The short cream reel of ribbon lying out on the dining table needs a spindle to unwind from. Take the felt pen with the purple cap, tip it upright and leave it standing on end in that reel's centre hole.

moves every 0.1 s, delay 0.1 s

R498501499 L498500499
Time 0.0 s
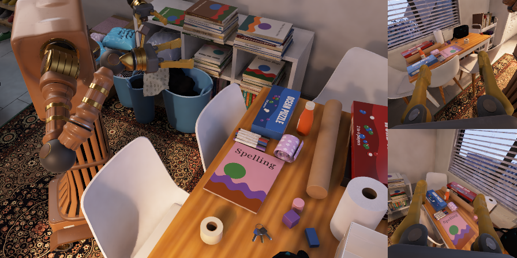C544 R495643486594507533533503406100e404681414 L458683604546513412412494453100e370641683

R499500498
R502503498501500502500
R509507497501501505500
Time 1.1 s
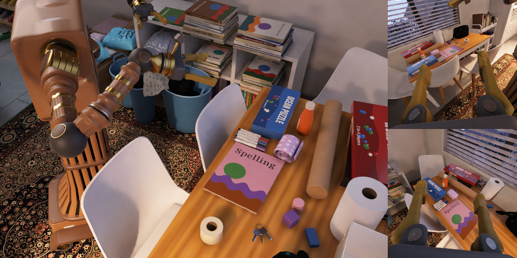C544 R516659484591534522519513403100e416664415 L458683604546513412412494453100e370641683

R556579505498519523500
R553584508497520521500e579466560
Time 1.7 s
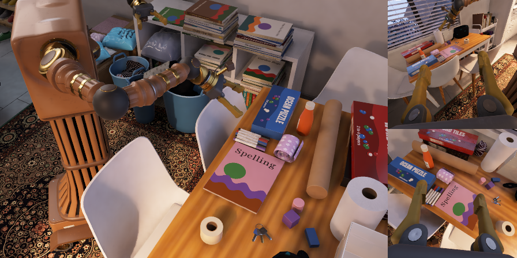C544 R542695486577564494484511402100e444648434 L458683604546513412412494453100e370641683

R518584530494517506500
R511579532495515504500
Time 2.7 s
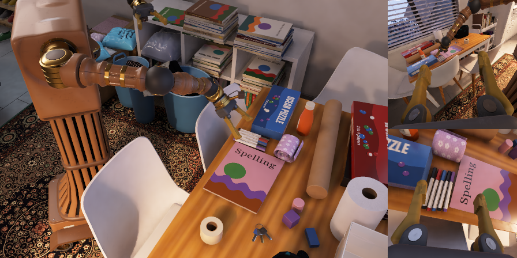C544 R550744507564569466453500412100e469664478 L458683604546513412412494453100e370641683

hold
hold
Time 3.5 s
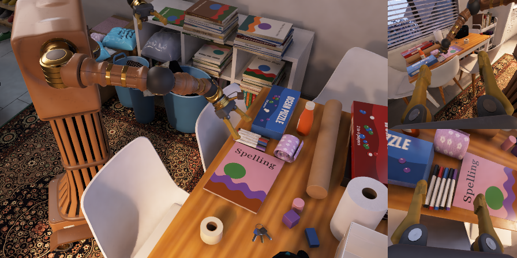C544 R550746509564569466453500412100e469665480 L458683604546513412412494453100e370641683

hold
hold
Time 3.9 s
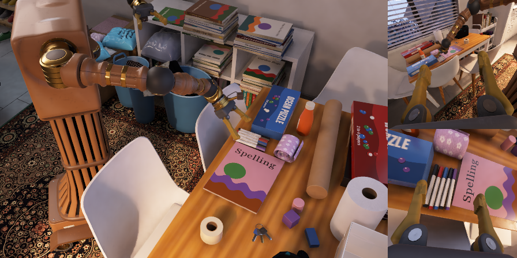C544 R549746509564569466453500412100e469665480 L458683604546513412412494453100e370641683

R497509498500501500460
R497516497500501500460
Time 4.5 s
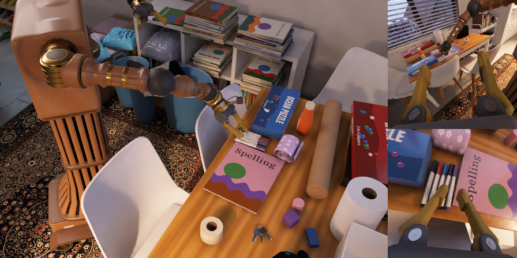C544 R549751508564569465452500412011e469668481 L458683604546513412412494453100e370641683

R497514499
R497511499
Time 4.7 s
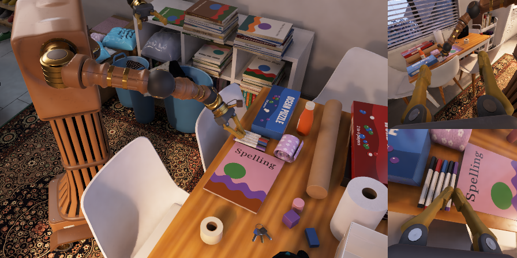C544 R549755507563569465452500412000e469670482 L458683604546513412412494453100e370641683

R497509499
R495507500
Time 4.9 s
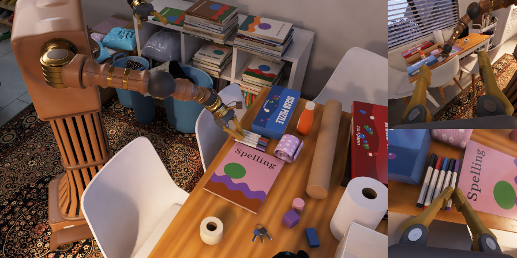C544 R549757508564569466452500412000e469671483 L458683604546513412412494453100e370641683

R492504502
R486502505e500510509
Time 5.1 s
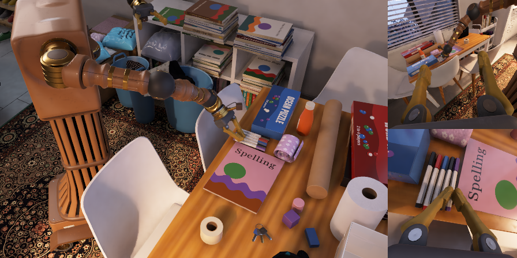C544 R549758508564569466452500412000e469672484 L458683604546513412412494453100e370641683

R480501508e501508509
R476502510e500507507
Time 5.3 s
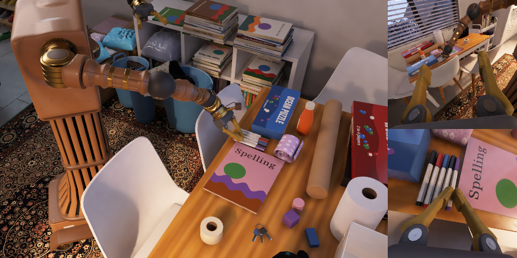C544 R548758508564569466452500412000e469672484 L458683604546513412412494453100e370641683

R475501511
R479501509
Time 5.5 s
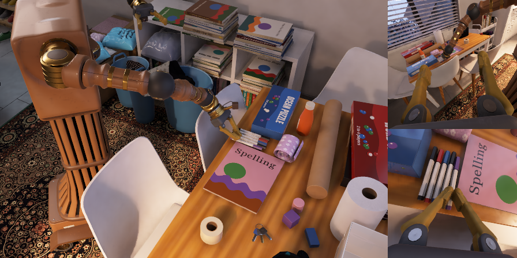C544 R545758510564569466452500412000e469672483 L458683604546513412412494453100e370641683

R483500507
R488497504
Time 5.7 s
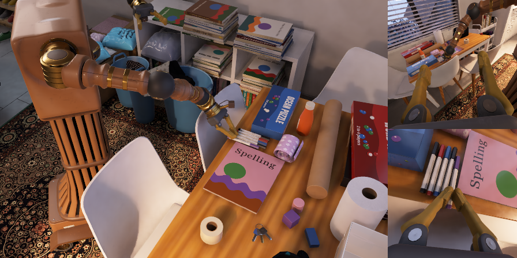C544 R541758512564569466453500412000e469671483 L458683604545513412412494453100e370641683

R491495503
R494494501
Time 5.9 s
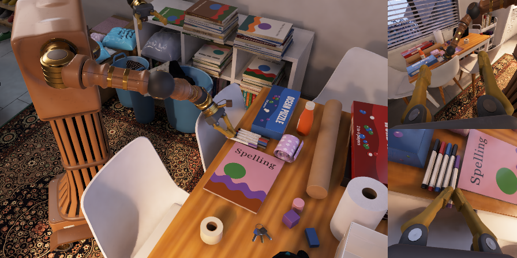C544 R539758513564569466453500412000e469671483 L458683604545513412412494453100e370641683

R495495501500501500524
R496498500
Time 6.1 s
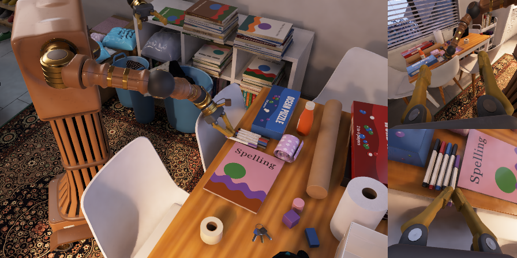C544 R539757513564569466453500412000e469670482 L458683604545513412412494453100e370641683

R497501500
hold
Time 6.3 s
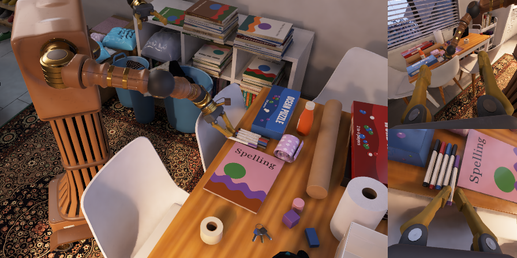C544 R538756513563569465452500412015e469670482 L458683604546513412412494453100e370641683

hold
hold
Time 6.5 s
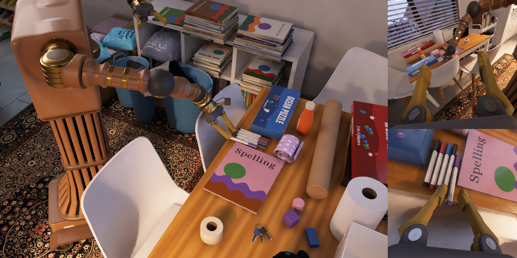C544 R538757514563569465452500412024e469670483 L458683604546513412412494453100e370641683

hold
hold
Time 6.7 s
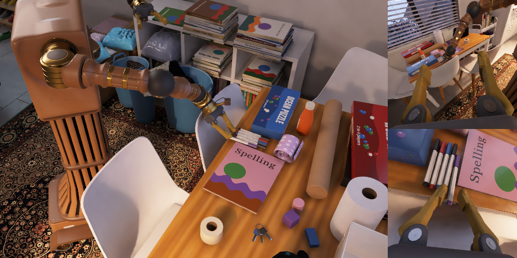C544 R538757514563569465452500412024e469670483 L458683604546513412412494453100e370641683

hold
R498505499
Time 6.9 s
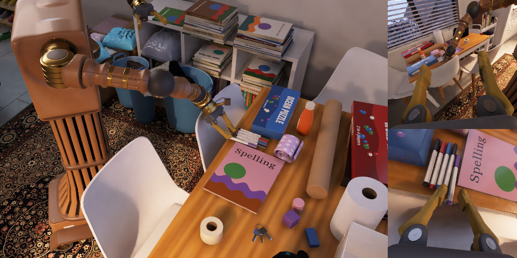C544 R538757514563569465452500412024e469670483 L458683604546513412412494453100e370641683

R498509500
R498512500499499500500
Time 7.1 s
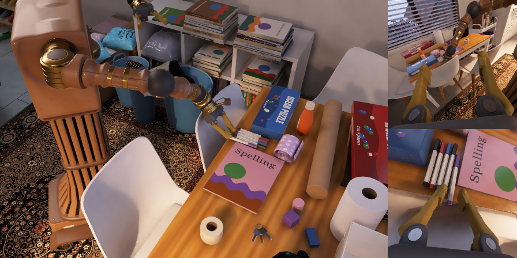C544 R538757514563569465452500412024e469670483 L458683604546513412412494453100e370641683

R498510500
R498507499
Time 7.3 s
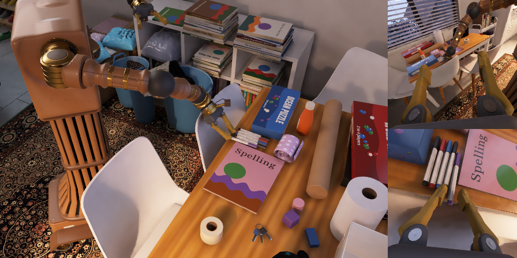C544 R538759514563569465452500412024e469671484 L458683604546513412412494453100e370641683

hold
hold
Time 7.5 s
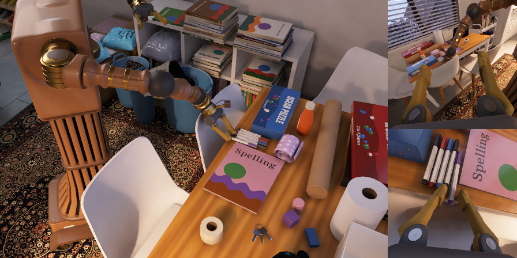C544 R538760514564569465452499412024e469672484 L458683604546513412412494453100e370641683

hold
R498500499500500500476
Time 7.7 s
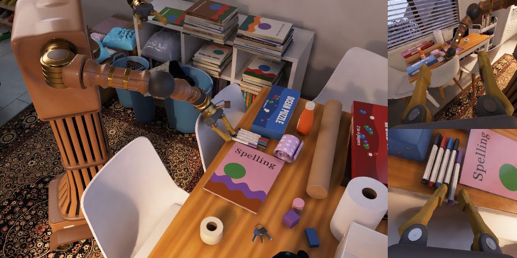C544 R538761514564569465452499412024e469672484 L458683604546513412412494453100e370641683

hold
hold
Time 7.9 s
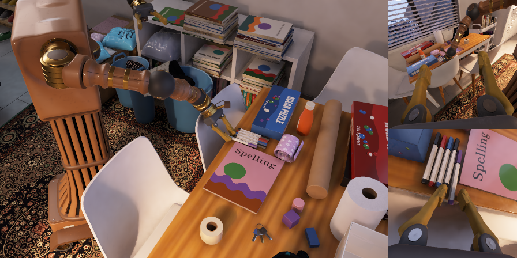C544 R538761514564569465452499412023e469672484 L458683604546513412412494453100e370641683

hold
hold
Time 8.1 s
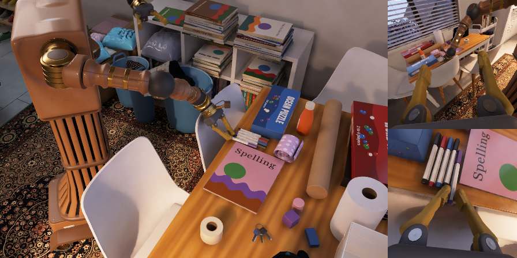C544 R538761514564569465452500412011e469672484 L458683604546513412412494453100e370641683

hold
R499496498
R501492497501501499500
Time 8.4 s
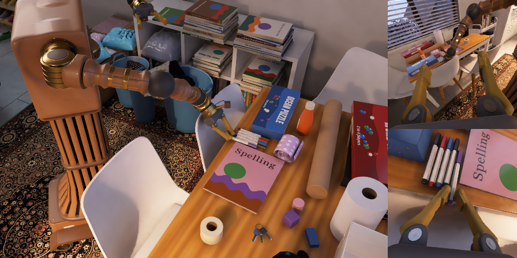C544 R538761514564569465452500412011e469672484 L458683604546513412412494453100e370641683

R504482493503503498500e500498498
R506472488506507496500e500493492
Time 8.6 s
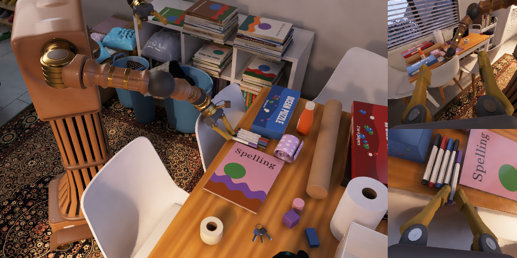C544 R539760514564569465452500412011e469672484 L458683604546513412412494453100e370641683

R508460478512514492500e499488481
R507452470518522488500
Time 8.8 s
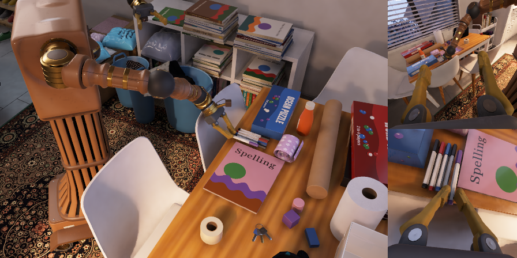C544 R540756512564569465450503413011e469670482 L458683604545513412412494453100e370641683

R503448458524529484500
R499447450528534482500
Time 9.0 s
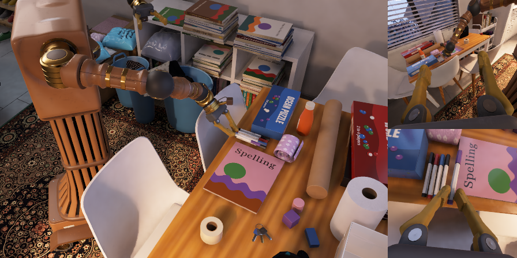C544 R541749509564568465443512419011e469666476 L458683604545513412412494453100e370641683

R493449443531537481500e484485450
R489453438532538480500e479490447
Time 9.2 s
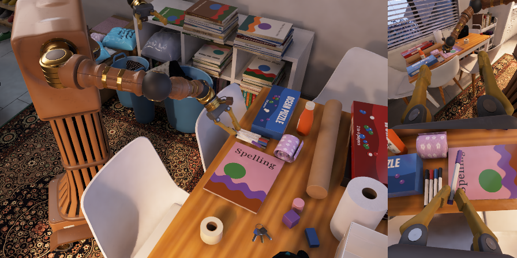C544 R542741502564567464432529432011e467662468 L458683604545513412412494454100e370641683

R485458435533539480500e475495447
R482462432532539479500e471499448
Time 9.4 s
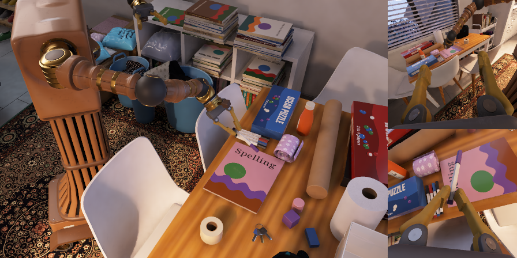C544 R540733493564567463424546453011e463660459 L458683604545513412412494454100e370641683

R479466430532539479500e468500451
R477469429532539479500e465504453
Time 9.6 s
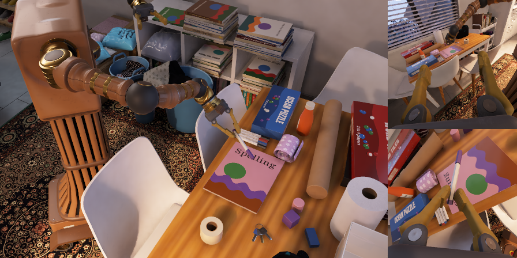C544 R538727483563567461423560479011e457659449 L458683604545513412412494454100e370641683

R476473428533539480500
R474476428533539480500
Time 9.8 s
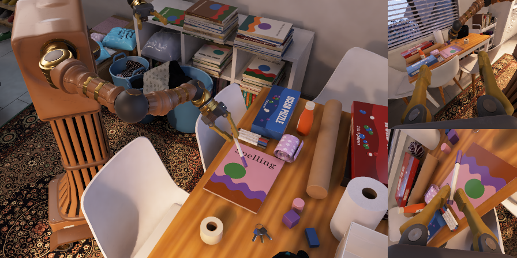C544 R535722472563566460429570505011e451659439 L458683604545513412412494454100e370641683

R473480427532539480500
R472482427532539479500
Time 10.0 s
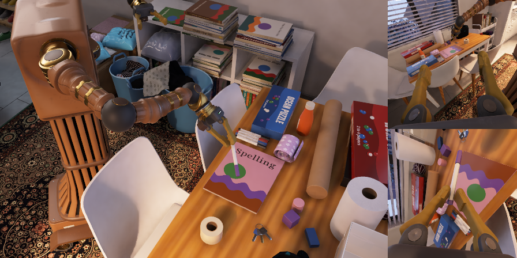C544 R531718461561567459441574532011e443660431 L458683604545513412412494454100e371640683

R471486427532539479500
R471489426532539479500
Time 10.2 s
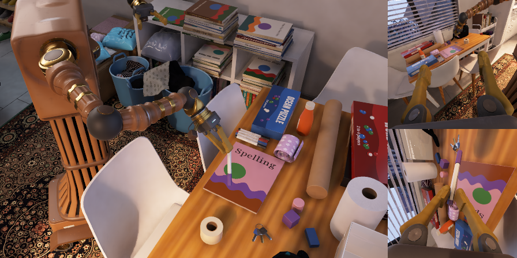C544 R527715450560568458458572555011e434661425 L458683604545513412412494454100e371641683

R471493427533539480500
R472497428533539480500
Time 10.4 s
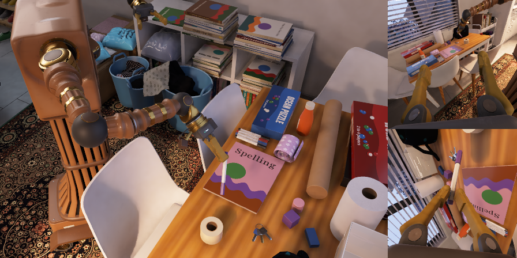C544 R523713439559568457479564574011e425662419 L458683604545513412412494454100e371641683

R474501433533539480500
R477505441532538480500
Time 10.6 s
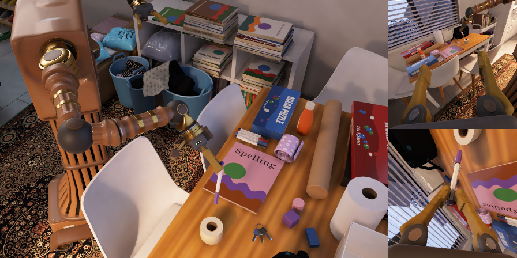C544 R519712428557570457502551586011e417664416 L458683604545513412412494454100e371641683

R481508451530536481500
R485510461527532482500
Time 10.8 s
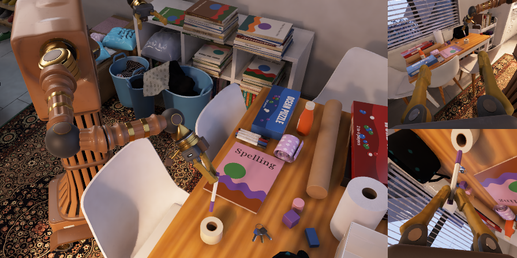C544 R515712418556571458525534591011e410665414 L458683604545513412412494454100e371641683

R489509471521525486500
R492508481515518490500
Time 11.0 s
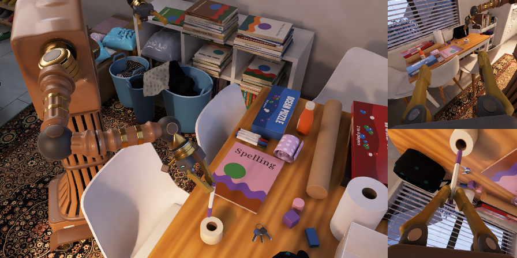C544 R513714411556572458544517588011e406666413 L458683604545513412412494453100e371641683

R495505489
R497503495504505497500
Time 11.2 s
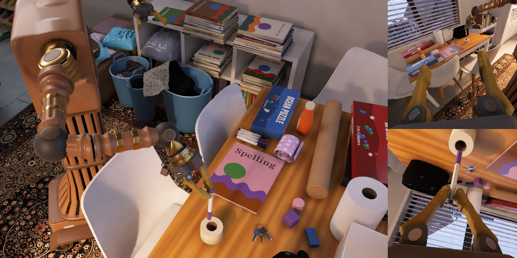C544 R512715408556572459555505583011e404667412 L458683604545513412412494453100e371641683

hold
hold
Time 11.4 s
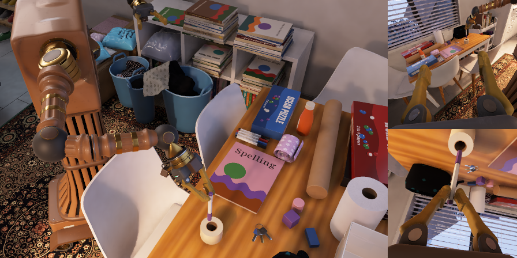C544 R511715407556572459558501581011e403667412 L458683604546513412412494453100e371641683

hold
hold
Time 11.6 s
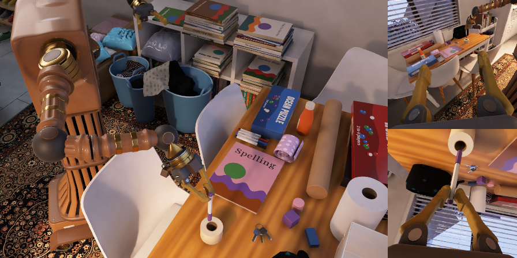C544 R511715407556572459559501581011e403667412 L458683604546513412412494453100e371641683

R501504497
R504509495500500501500
R505516495
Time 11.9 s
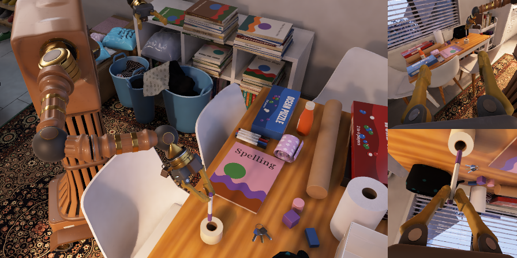C544 R511716406556572459559501581011e403667412 L458683604546513412412494453100e370641683

R504522496
R501529498
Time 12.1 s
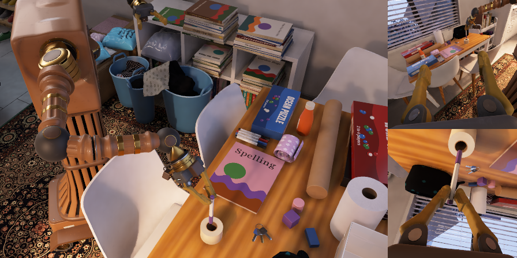C544 R513718405555573459559501581011e405667413 L458683604546513412412494453100e370641683

R499534499
R498537500
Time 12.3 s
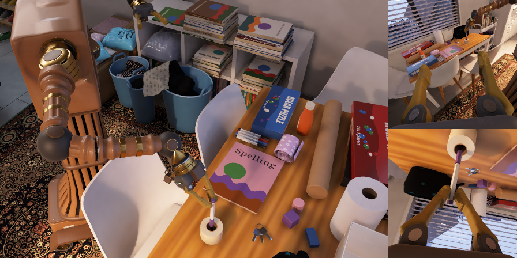C544 R513722405555573459559501581011e406667413 L458683604546513412412494453100e370641683

R498535500
R498529500
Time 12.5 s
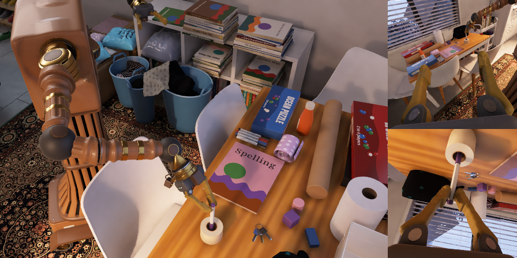C544 R513728405555573459559501581011e408667413 L458683604546513412412494453100e370641683

R498521500
R498513500
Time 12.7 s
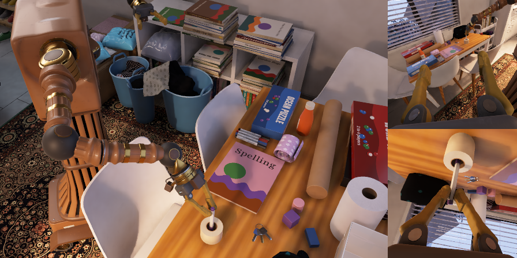C544 R513733405555573459559501581011e409667414 L458683604546513412412494453100e370641683

hold
hold
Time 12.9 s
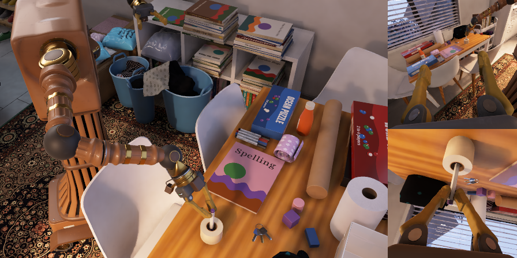C544 R513734405555573459559501581011e410666414 L458683604546513412412494453100e370641683

hold
hold
R498501500500500500539
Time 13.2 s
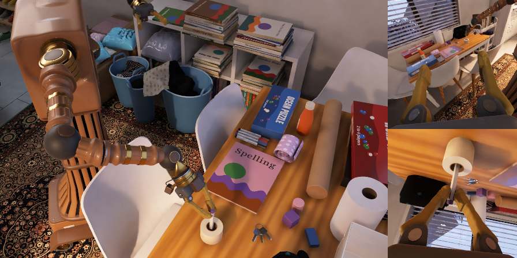C544 R513735405555573459559501581011e410666414 L458683604546513412412494453100e370641683

hold
hold
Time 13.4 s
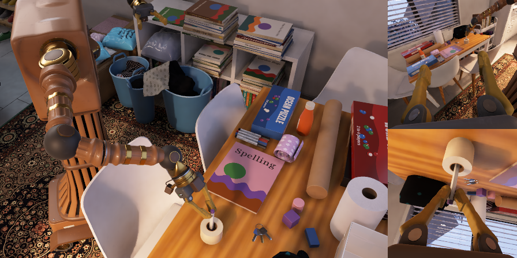C544 R513735405555573459559501581015e410666414 L458683604546513412412494453100e371641683

hold
hold
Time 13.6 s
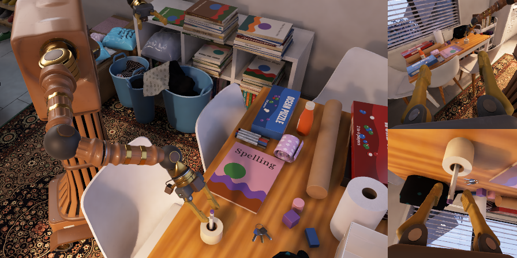C544 R513735405555573459559501581049e410666414 L458683604546513412412494453100e371641683

hold
R498499500
R495495502
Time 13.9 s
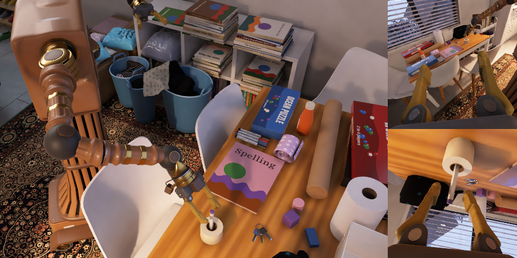C544 R513735405555573459559501581050e410666414 L458683604546513412412494453100e371641683

R491488506
R483475511
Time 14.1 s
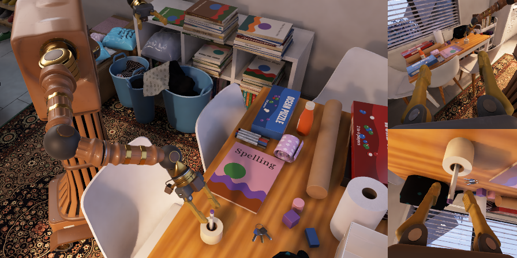C544 R513734405555573459559501581050e410667414 L458683604546513412412494453100e371641683

R477462515
R474451517
